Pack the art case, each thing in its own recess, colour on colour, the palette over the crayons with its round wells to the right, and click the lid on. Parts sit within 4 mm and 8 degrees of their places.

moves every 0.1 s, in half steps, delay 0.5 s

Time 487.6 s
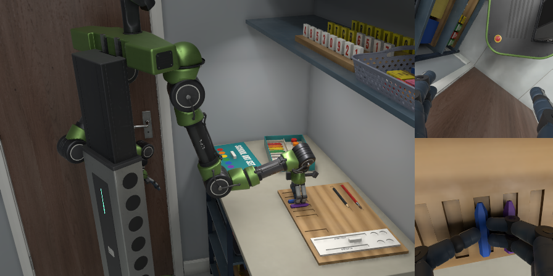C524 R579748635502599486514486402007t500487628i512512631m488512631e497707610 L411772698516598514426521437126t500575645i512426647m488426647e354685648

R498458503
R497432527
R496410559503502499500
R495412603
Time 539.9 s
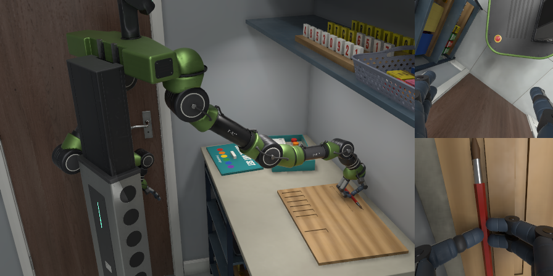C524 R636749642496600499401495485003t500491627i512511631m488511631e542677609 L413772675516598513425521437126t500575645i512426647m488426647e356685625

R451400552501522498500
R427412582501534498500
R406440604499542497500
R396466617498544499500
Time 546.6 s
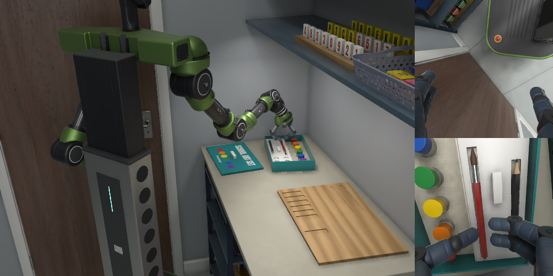C524 R580731754497600501400497499012t500485629i512514631m488515631e514685683 L393772703512598517445521419126t500575645i512426647m488426647e351685640

hold
hold
Rt500500501
Rt500493507i500507506m500507507
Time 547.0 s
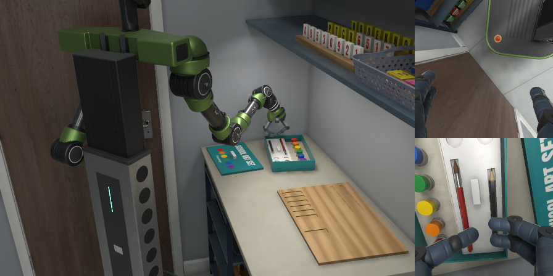C524 R572726752499600501400499499013t500485629i512514631m488515630e509689681 L393772703512598517445521419126t500575645i512426647m488426647e351685640

Rt500475516i500525515m500525516
Rt500454517i500541517m500540517
Rt500452510i500547510m500547510
Ri500534502
Rt500481497i500519498m500519498
Ri500511498m500511498
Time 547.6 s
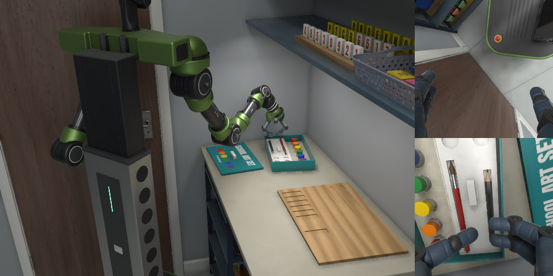C524 R571726752499600501400499499015t500483631i512515632m488516632e509689681 L393772703512598517445521419126t500575645i512426647m488426647e351685640

hold
R497498497t500503499i500497499m500498499
R485490495t500512500i500489500m500489500
R462482492500498500500i500489500
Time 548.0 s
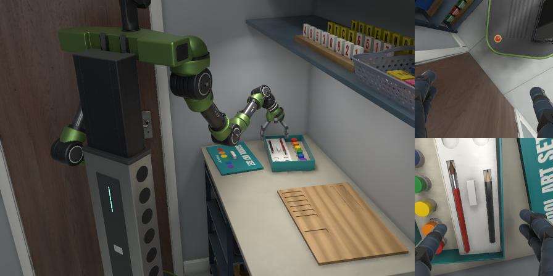C524 R571726752499600501400499499113t500433648i512563649m488563649e509689681 L393772703512598517445521419126t500575645i512426647m488426647e351685640

R426480485499494499500t500511499i500489499m500490499
R389482478499488499500t500511499i500490499m500490499
R357488472499482499500t500511500i500489500m500489500
R338494467500478500500t500513500i500488500m500488500
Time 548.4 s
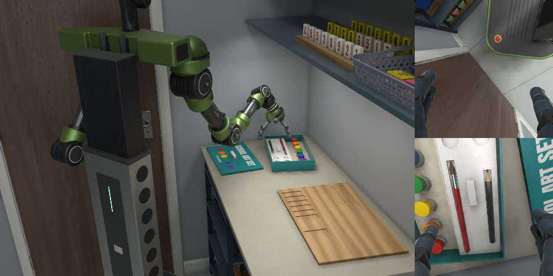C524 R571726752499600501400499499126t500426646i512572647m488573647e509689681 L393772703512598517445521419126t500575645i512426647m488426647e351685640

R329500466500476500500t500513500i500487500m500488500
R327506464499474501500t500512500i500488500m500489500
R337520466499476501500t500512500i500488500m500488500
R357534470499480501500t500512500i500488500m500488500
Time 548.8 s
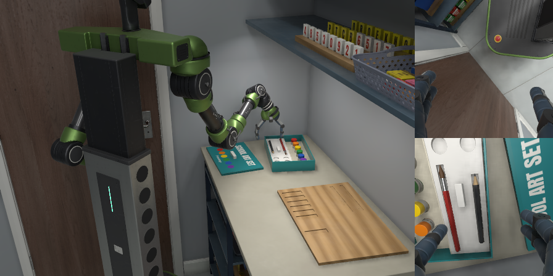C524 R562724751499600501400499497099t500441645i512557647m488558647e504693678 L393772703512598517445521419126t500575645i512426647m488426647e351685640

R399546477t500512500i500488500m500488500
R440550485t500512500i500488500m500488500
R472538493t500512500i500488500m500488500
Rt500501500i500499500m500499500
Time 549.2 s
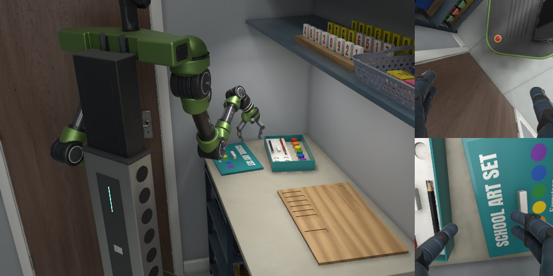C524 R538724746500600501401500485071t500456645i512543647m488544647e492701669 L393772703512598517445521419126t500575645i512426647m488426647e351685640

Rt500504499i500496499m500496499
Rt500503500i500496500m500496500
hold
Rm500496500
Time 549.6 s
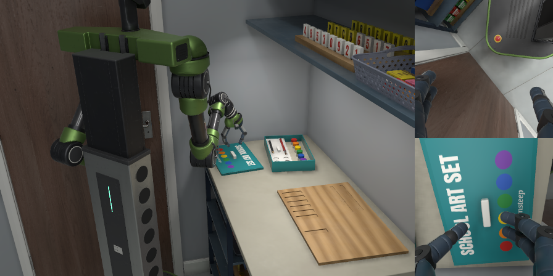C524 R519729743500600500403500477043t500470645i512530647m488531647e484705660 L393772703512598517445521419126t500575645i512426647m488426647e351685640

R501502499t500502500i500498500
R504514502t500501500m500498500
R507532507
R507550507
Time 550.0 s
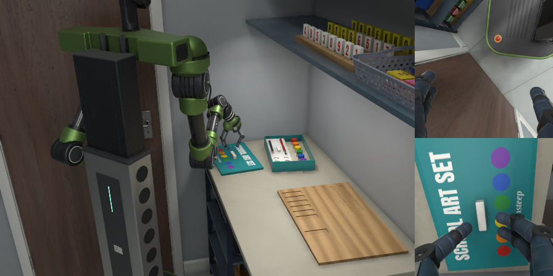C524 R518732742500600500403500477031t500476645i512524646m488525646e483705659 L393772703512598517445521419126t500575645i512426647m488426647e351685640

R505560506
R501556501
R500546500
R500528500501500499500
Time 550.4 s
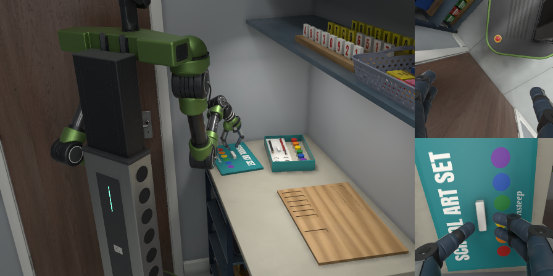C524 R518733743500600500403500477025t500479645i512520647m488521647e483705659 L393772703512598517445521419126t500575645i512426647m488426647e351685640

R499516499
hold
hold
hold
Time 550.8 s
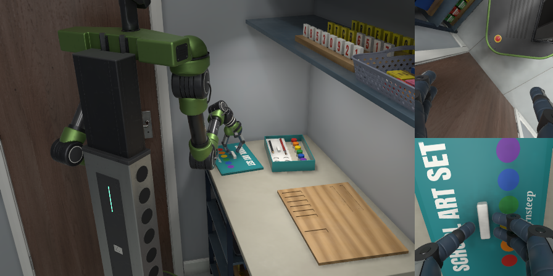C524 R519741744500600500403499477024t500479645i512520647m488520647e483705658 L393772703512598517445521419126t500575645i512426647m488426647e351685640

hold
Rt500505500i500495500m500495500
hold
Rt500505500i500495500m500495500
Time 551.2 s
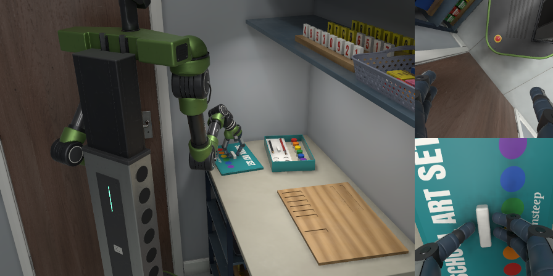C524 R519745744500600500403500477024t500479645i512520647m488520647e483706657 L393772703512598517445521419126t500575645i512426647m488426647e351685640

Rt500505500i500495500m500495500
Rt500505500i500495500m500495500
Rt500501500i500499500m500499500
Rt500508496i500494497m500494497
Rt500516492i500488494m500488494
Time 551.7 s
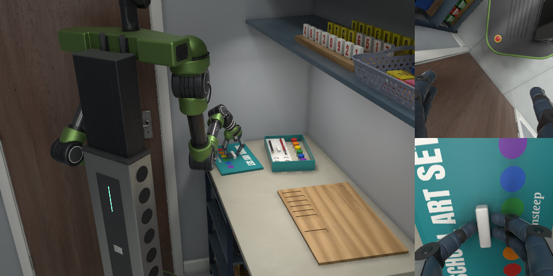C524 R519745744500600500403500477018t500482645i512517647m488517647e483706657 L393772703512598517445521419126t500575645i512426647m488426647e351685640

Rt500521489i500484492m500484492
Ri500484493m500484493
R501488499t500519491
R501472499
R504446499
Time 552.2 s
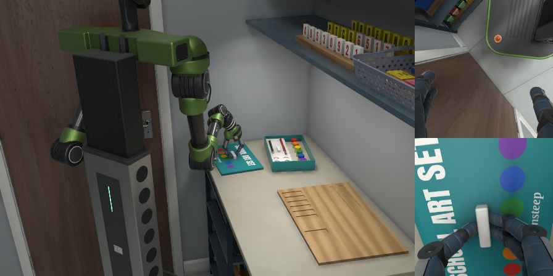C524 R519745744500600500403500477013t500485646i512514647m488515647e483706657 L393772703512598517445521419126t500575645i512426647m488426647e351685640

R513418499
R534402498500502500500
R567398498500504500500
R598412496499508501500
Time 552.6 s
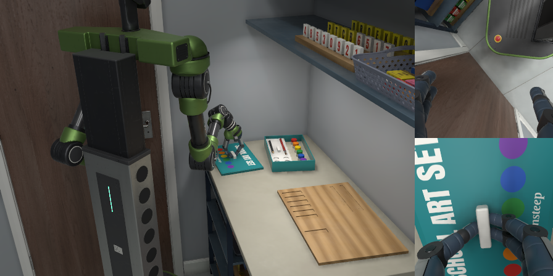C524 R519744744500600500403500477010t500486644i512514646m488514646e483706657 L393772703512598517445521419126t500575645i512426647m488426647e351685640

R622436496499510501500
R637460495499512501500
R646478495499514501500
R650488494500514503500
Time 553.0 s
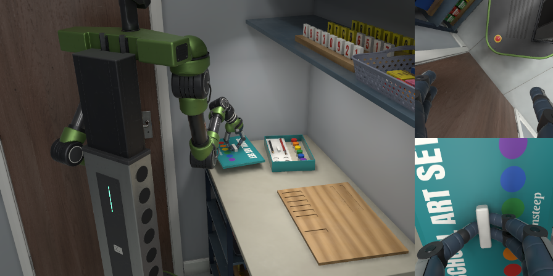C524 R522733744500600500403500477010t500486644i512514646m488514646e484705660 L393772703512598517445521419126t500575645i512426647m488426647e351685640

R650492494501514501500
R650496494501514501500
R650496494501514501500
R650496494500516500500
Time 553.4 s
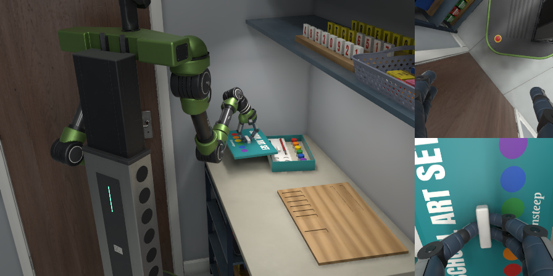C524 R540724744499600499402499482010t500486644i512514646m488514646e491702667 L393772703512598517445521419126t500575645i512426647m488426647e351685640

R650496494500514500500
R643500495500512500500
R632502495500510500500
R611508495
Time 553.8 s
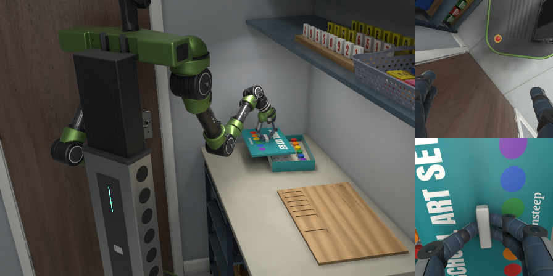C524 R562723743497600499401497489010t500486644i512514646m488514646e502697672 L393772703512598517445521419126t500575645i512426647m488426647e351685640

R579512497501506499500
R550512497
R523508498
hold
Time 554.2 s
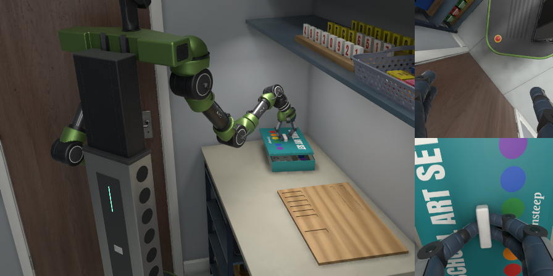C524 R585723742496600499400496496010t500486644i512514646m488514646e514689677 L393772703512598517445521419126t500575645i512426647m488426647e351685640

hold
hold
hold
hold
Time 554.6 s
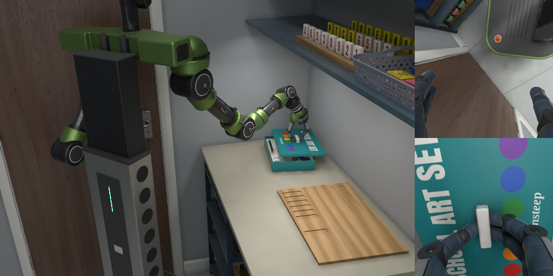C524 R598725742496600500400496500010t500486644i512514646m488514646e523682680 L393772703512598517445521419126t500575645i512426647m488426647e351685640

hold
R480500499500500497500
R462506500500500494500
R445510499
R441512498
R448512497
R458512499
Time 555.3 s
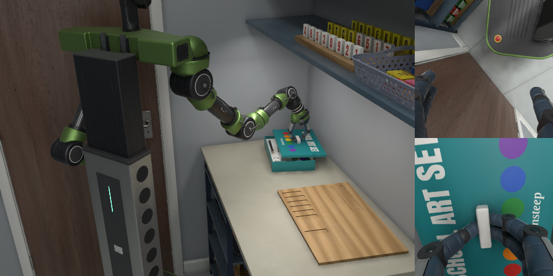C524 R599726742496600500400496500010t500486644i512514646m488514646e524681680 L393772703512598517445521419126t500575645i512426647m488426647e351685640

R473510498
R483508499
R490508498
R494508500
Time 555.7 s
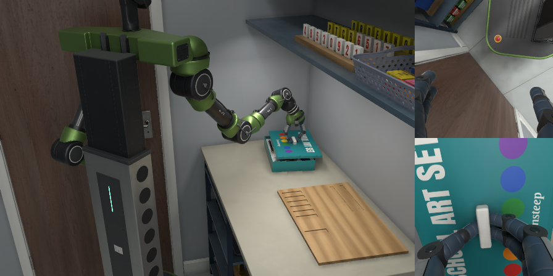C524 R592727742499600500400499500010t500486644i512514646m488514646e519686678 L393772703512598517445521419126t500575645i512426647m488426647e351685640

R497510500
R499510499
R499510499
R499508499
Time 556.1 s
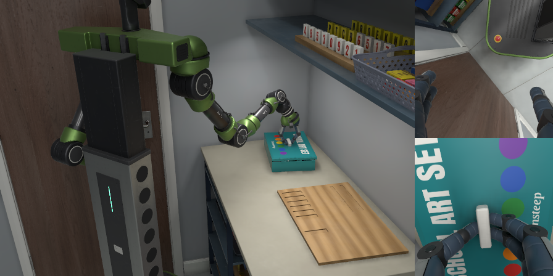C524 R587730742499600500400499500010t500486644i512514646m488514646e516688677 L393772703512598517445521419126t500575645i512426647m488426647e351685640

hold
R499502499
R499500499
hold
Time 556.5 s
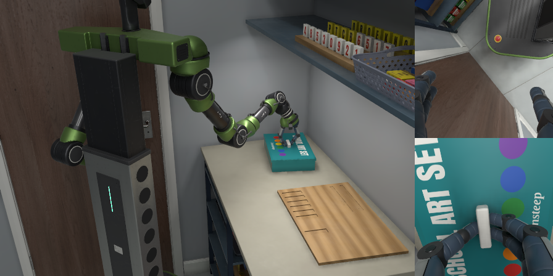C524 R587731742499600500400499500010t500486644i512514646m488514646e515689677 L393772703512598517445521419126t500575645i512426647m488426647e351685640

hold
R499502499
R499506499
R499510499
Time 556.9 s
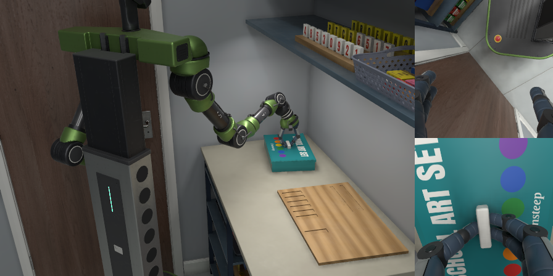C524 R587733742499600500400499500010t500487644i512514646m488514646e515689676 L393772703512598517445521419126t500575645i512426647m488426647e351685640

R499514499
R499518499
R499522499
R499526499
R499528499
hold
R499528499
hold
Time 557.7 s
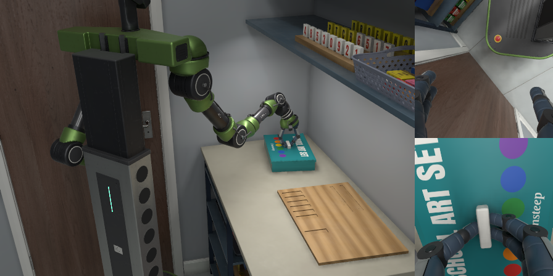C524 R587733742499600500400499500010t500487644i512514646m488514646e515689677 L393772703512598517445521419126t500575645i512426647m488426647e351685640

hold
R499532499t500524487i500480491m500480491
R499536499t500525486i500478491m500479491
R499542499t500526486m500478491
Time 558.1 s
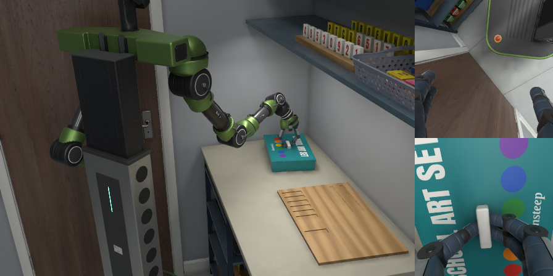C524 R587733742500600500400500500010t500487644i512514646m488514646e515689677 L392772703512598517445521419126t500575645i512426647m488426647e351685640

R499546499
R499546499
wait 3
R500534500
R500520500
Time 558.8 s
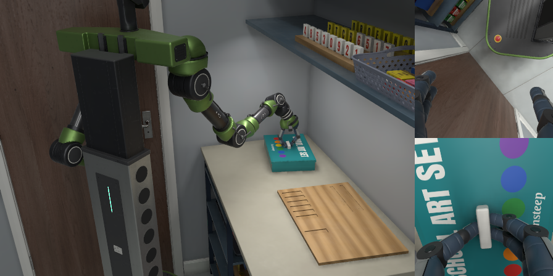C524 R587733742500600501400500500010t500487644i512514645m488514645e515688677 L392772703512598518445521419126t500575645i512426647m488426647e351685640

R500508500
R499498499
R497494500
hold
R497494500
hold
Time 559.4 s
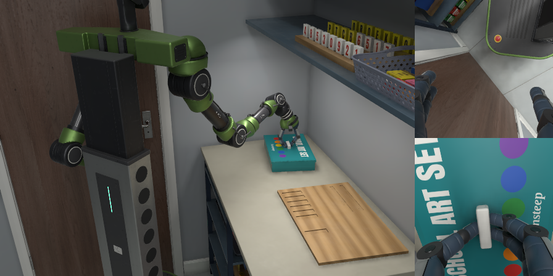C524 R587733742499600500400499500010t500487644i512514645m488514645e516688677 L392772703512598517445521419126t500575645i512426647m488426647e351685641

hold
hold
R500494500
hold
